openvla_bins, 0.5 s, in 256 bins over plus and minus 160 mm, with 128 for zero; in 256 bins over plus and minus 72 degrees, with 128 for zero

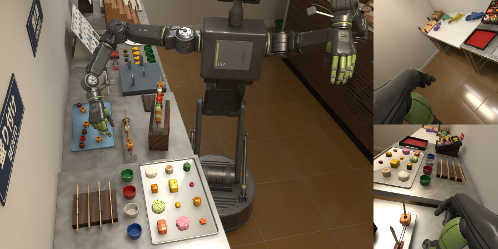R -334 21 1592, 38 73 57, -3 62 -78, 34, tips 15 13 125, 15 80 126, 6 44 73, -10 41 64, -22 40 58. L 481 -180 1217, -3 78 63, 5 -63 78, 96, tips 15 12 123, 21 -106 124, 4 -106 125, -13 -107 122, -28 -104 102. Base. Camera 1161, 3 -78 -63

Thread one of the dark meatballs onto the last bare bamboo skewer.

72 79 151 126 166 159 91 128 128 128 128 128 128 128 128 128 128 128 129 129 127 129 128 128 128 128 128 128 255 128 128 128 128 128 128 128 128 128 128 128 128 128 128 128 128 128 128
